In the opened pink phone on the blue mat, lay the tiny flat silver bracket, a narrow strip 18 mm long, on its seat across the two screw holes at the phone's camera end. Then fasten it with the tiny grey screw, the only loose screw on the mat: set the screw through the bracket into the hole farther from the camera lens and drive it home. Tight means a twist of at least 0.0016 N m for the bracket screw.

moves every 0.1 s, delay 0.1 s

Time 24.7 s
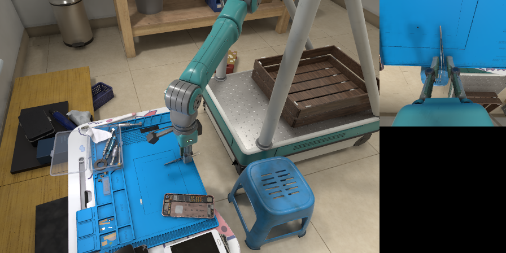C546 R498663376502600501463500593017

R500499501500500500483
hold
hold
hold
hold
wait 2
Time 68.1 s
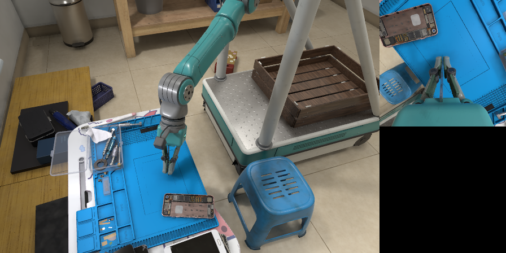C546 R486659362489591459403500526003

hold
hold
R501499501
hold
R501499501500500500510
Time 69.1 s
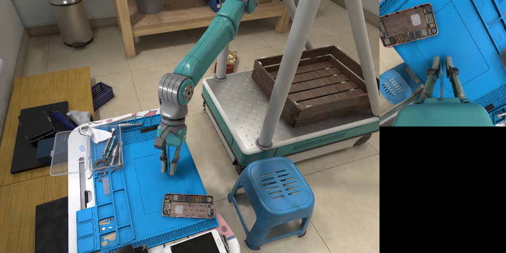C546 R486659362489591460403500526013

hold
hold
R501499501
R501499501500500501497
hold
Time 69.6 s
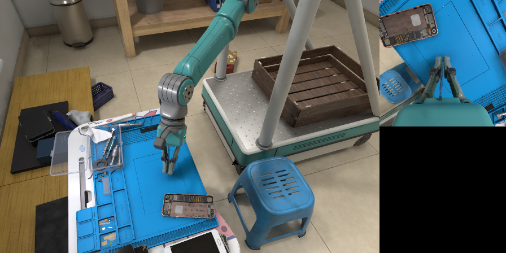C546 R486659362489591460403500526004

hold
R500499500500500500508
hold
hold
hold
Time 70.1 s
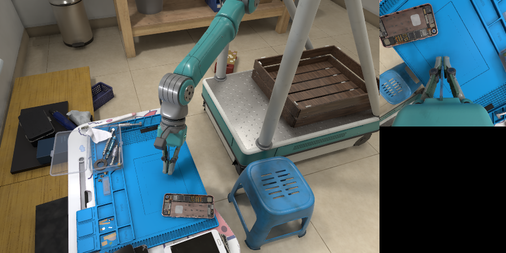C546 R486659362489591460403500526003

R501498501
hold
hold
R500498500
R500493500
R500489499
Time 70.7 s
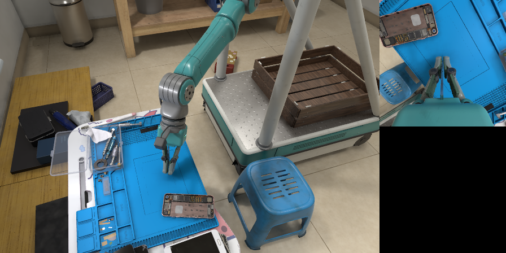C546 R486659362489591460403499526004

R501489492
R502492483
R502495474
R502497467
R503497463499499500500
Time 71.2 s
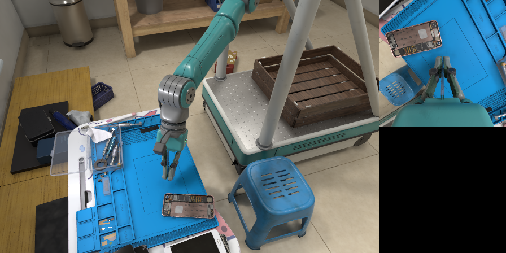C546 R487655353489591460403499526004

R503498464
R502499468
R502499473
R501501485
R501503496
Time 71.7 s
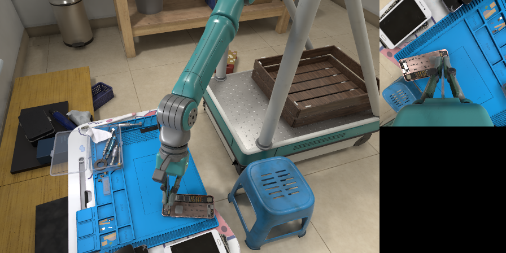C546 R488656335489591459403500525004

R501502501
hold
hold
R501499501
R501500501
R500500501
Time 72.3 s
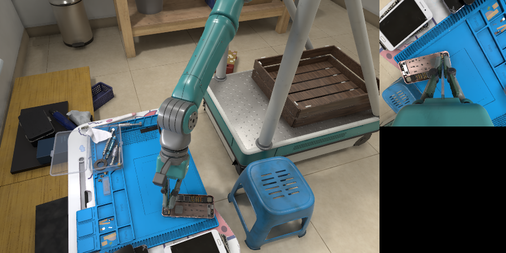C546 R488657335489591459403500525004

hold
hold
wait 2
R501498501500500500510
R501498501500500500505
hold
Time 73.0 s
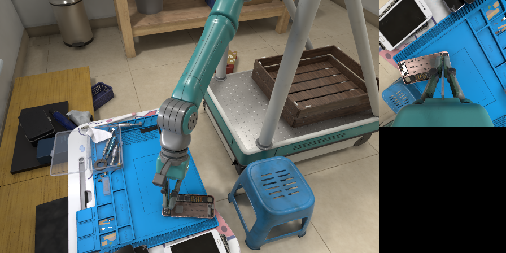C546 R488658335489591459403500525004

R500496500
R500494500
R501492501500500500497
R501493502
R500496501500500500506
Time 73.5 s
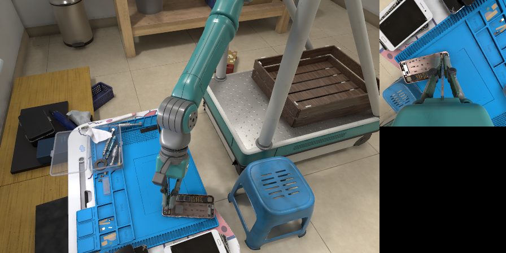C546 R488656335489591459403500525002

hold
hold
R501498501
hold
R501498501500500500497
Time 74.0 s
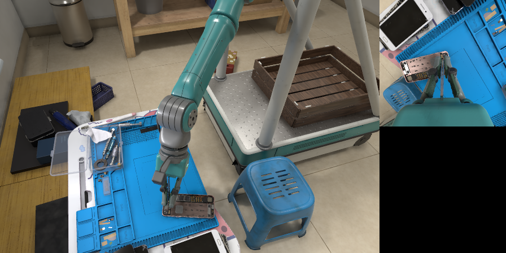C546 R488655335489591459403500525007

hold
hold
R502500504
R504501506
R505502507
R505502506
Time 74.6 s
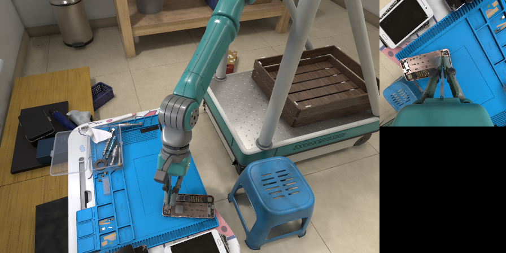C546 R489656336489591459403500525002

R503502504
R501502502
hold
R500500501
hold
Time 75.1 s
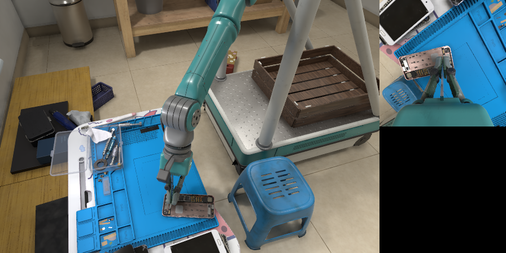C546 R490658338489591459403500525002

R499499501
hold
R499498501
R499498500
R499498500
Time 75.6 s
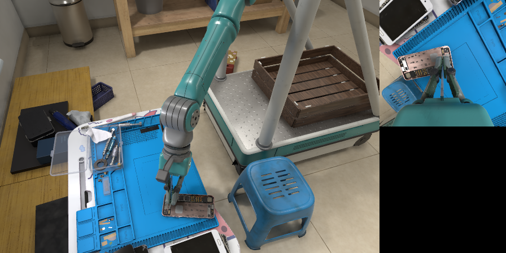C546 R489658338489591459403500525002

hold
R500498501
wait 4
R501498501
hold
hold
R500498501
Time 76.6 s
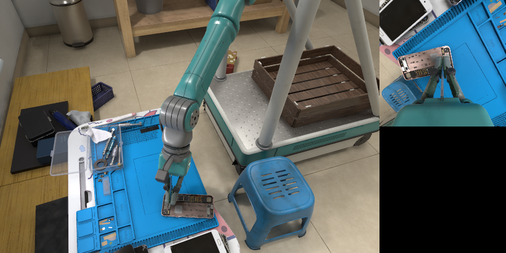C546 R489658338489591459403500525002

R499498501
hold
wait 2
R500497501
hold
R501498500
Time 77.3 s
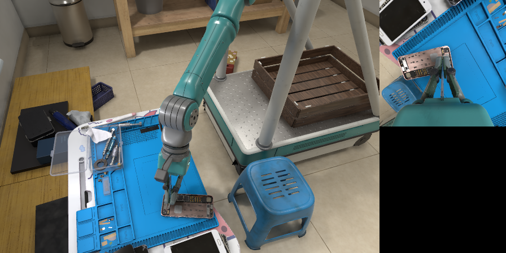C546 R489658338489591459403500525002

hold
R500498501
hold
hold
R500499501
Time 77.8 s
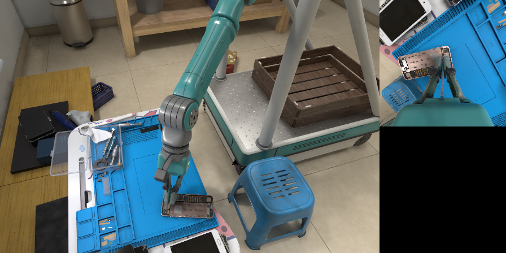C546 R489658338489591459403500525002

hold
hold
R500498500
hold
hold
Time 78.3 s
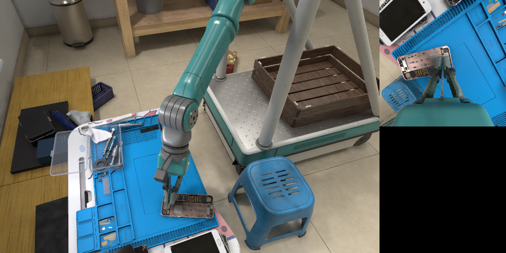C546 R488658338489591459403500525002

R500498501
hold
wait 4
R501498500
hold
hold
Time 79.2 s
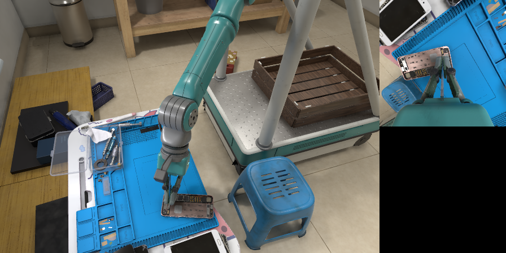C546 R488658338489591459403500525002

hold
R501498501
hold
R501499501
hold
R501499500
hold
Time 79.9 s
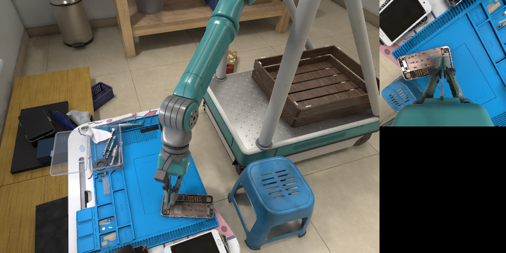C546 R489658338489591459403500525002

R500499501
R499499501
R499499501
R499499501
hold
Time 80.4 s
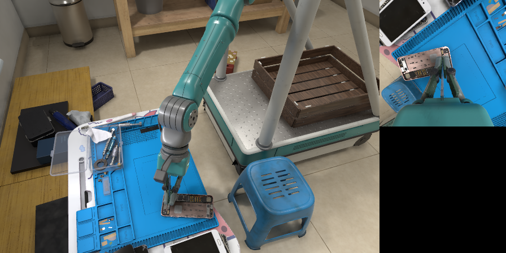C546 R488658338489591459403500525002

hold
hold
R501498501
R501497502
R499497502
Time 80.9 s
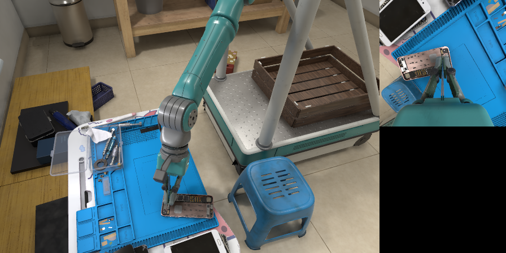C546 R488658338489591459403500525002

R497497502
hold
R500499501
hold
hold
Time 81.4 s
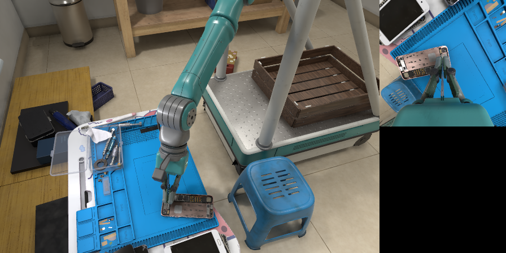C546 R487658338489591459403500525002

hold
R501499501
hold
hold
hold
R502499501
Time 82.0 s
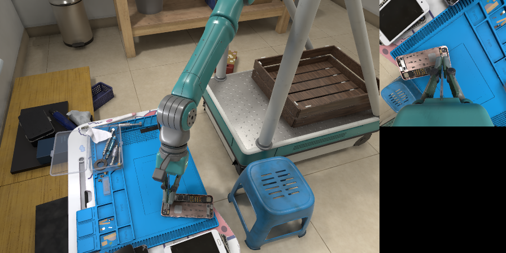C546 R487658338489591459403500525002

hold
hold
hold
hold
R501497501
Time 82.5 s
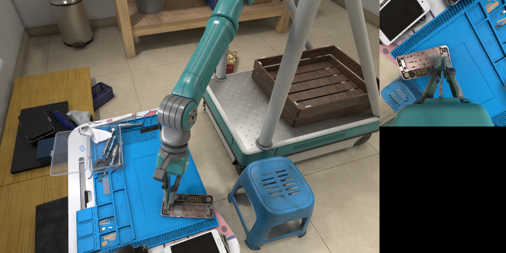C546 R488658338489591459403500525002

R501495501
R501490500
R501486500
R500490501
R500495501
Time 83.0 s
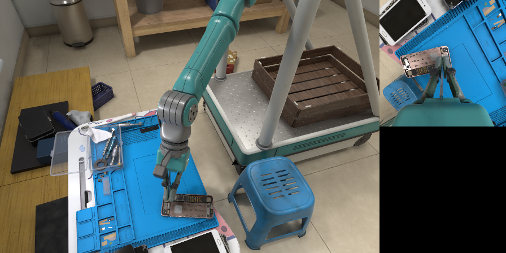C546 R488655338489591459403500525002

hold
hold
R499502501500500500506
R499504501
R499505500
R499505500
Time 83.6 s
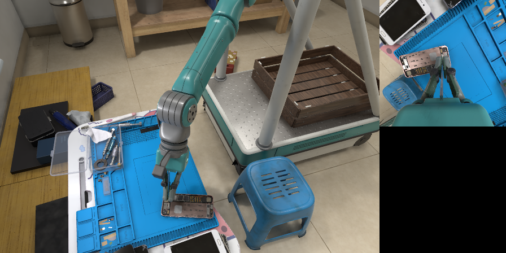C546 R488655339489591459403500525004

R500503501
R501501501
R501500501
hold
hold
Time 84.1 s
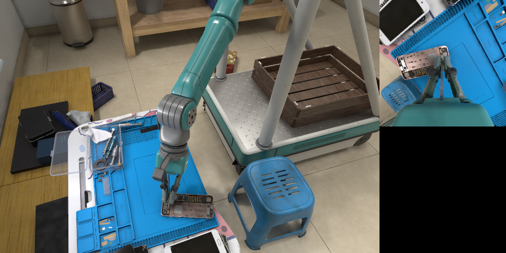C546 R487658338489591459403500525006

hold
R500498500499500500495
hold
R500498501
hold
hold
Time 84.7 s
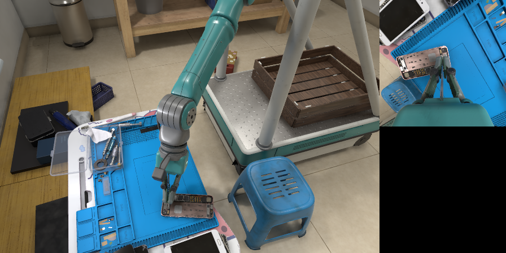C546 R487657338489590459403500525002

hold
R501498501500500500507
hold
hold
hold
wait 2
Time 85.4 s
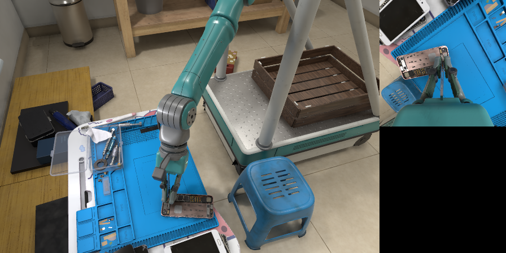C546 R487657338489591459403500525007

hold
R499498500
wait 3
R501499501
hold
R501499501
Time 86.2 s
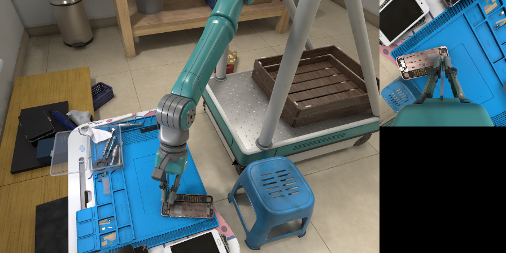C546 R487657338490591459403500525007

R501499501
hold
R500499500
hold
hold
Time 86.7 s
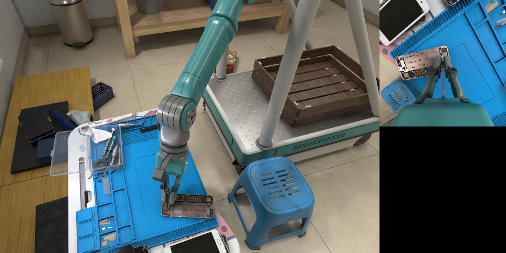C546 R487658338489591459403500525007

hold
hold
R501498501
hold
R502498501
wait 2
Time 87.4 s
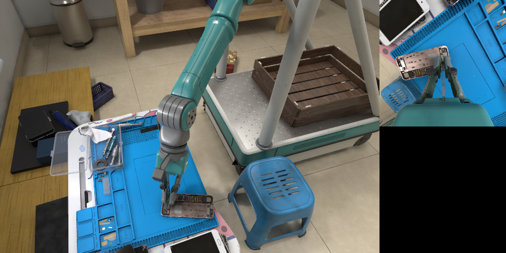C546 R488658338490591459403500525007

hold
R500495501
R500491501500500500495
R500489501
R501487502500499501500
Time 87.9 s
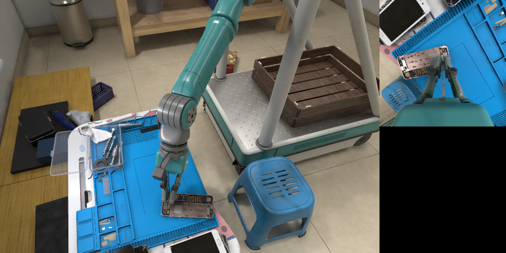C546 R488656338489591459403500525007

R500482506499492506500
R499478511499484512500
R498482514499478517500
R497489514500474520500
R496495515500472521500
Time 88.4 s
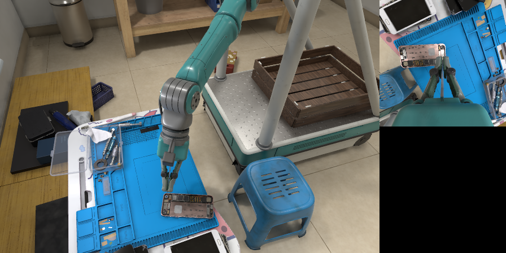C546 R487648342484588455401485505002

R496496515500472522500
R496496516500472522500
R495497516501472522500
R495499515503474523500
R495500515504476524500
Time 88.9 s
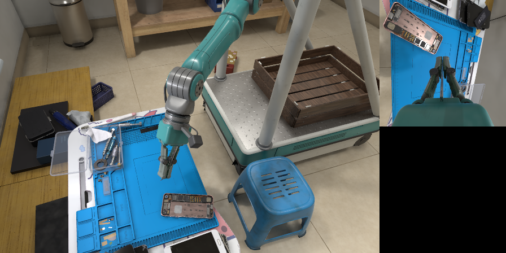C546 R485646350477581446426449456002

R496501515505477525500
R496502515506477526500
R495503515506477527500
R494504515507478527500
R494505515507478527500
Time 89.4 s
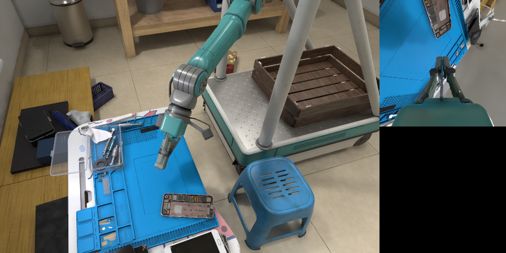C546 R482647358465572440482432428002

R494505513508479527500
R495508512510481527500
R495509511512482527500
R495511510513483527500
R495511510513484528500
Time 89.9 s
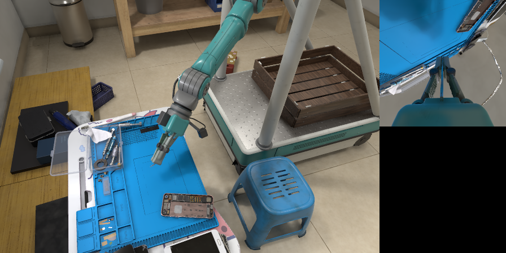C546 R479651364456564437537449423002

R495511509513484528500
R496511508513485526500
R497510506509490518500
R498509504504495508500
R499508502
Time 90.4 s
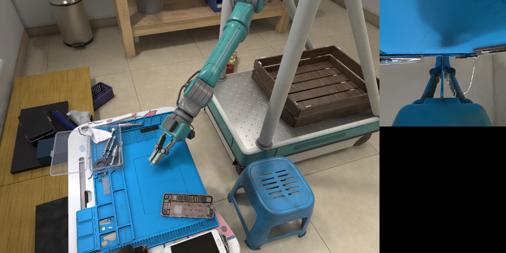C546 R476658369445554436574496433002

R500507501500499501510
R501504500500500500507
R501501500
hold
hold
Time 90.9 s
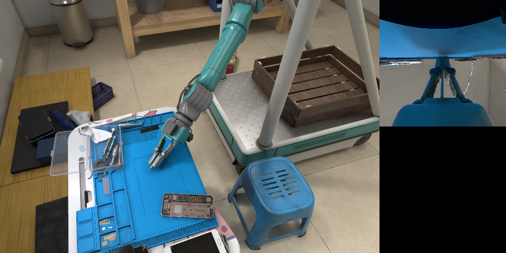C546 R475662369445553436576500435002

hold
hold
hold
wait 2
R499498501504500497500
R499498501508500493500
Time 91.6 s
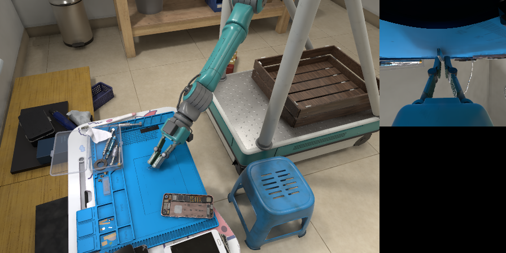C546 R475662369445553436576500435007

R500498500510500491500
R500499499512500490500
R500498499514500488500
R500498499514500487500
R500498499513500488504
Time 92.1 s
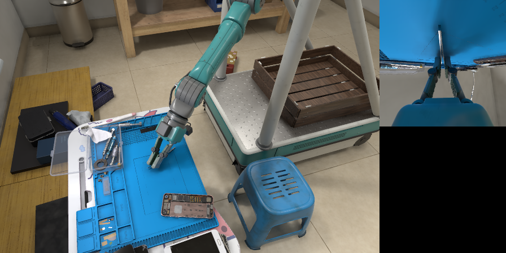C546 R475662369456574449576500435007

R500499500509500493500
R500498501503500498510
R501494501
R501489500500500500523
R502483498
